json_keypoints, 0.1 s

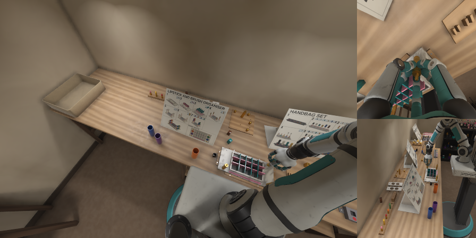R 419 -246 878, 0 1 -100, -99 12 0, 15, tips 0 -14 147, 14 -5 146, 9 13 146, -9 13 146, -14 -5 146. Base. Camera 8 211 1676, 52 20 -83, 36 -93 0
{"arm": {"points": [419.4, -246.9, 998.3, 436.8, -248.3, 878.3, 402.2, -244.1, 878.3], "thumb": [0.0, -14.2, 146.6], "index": [13.9, -4.8, 146.4], "middle": [9.4, 12.8, 145.6], "ring": [-9.5, 13.0, 146.4], "little": [-14.3, -4.7, 146.2]}, "base": [0.0, 0.0, 0.000]}

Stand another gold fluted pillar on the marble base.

{"arm": {"points": [418.8, -246.8, 998.0, 427.7, -249.8, 877.9, 408.7, -242.5, 878.1], "thumb": [0.0, -3.5, 140.8], "index": [-1.1, 0.4, 137.5], "middle": [0.3, 2.9, 137.8], "ring": [-1.5, -1.6, 137.3], "little": [0.7, 1.5, 136.4]}, "base": [-0.2, -0.1, 0.000]}
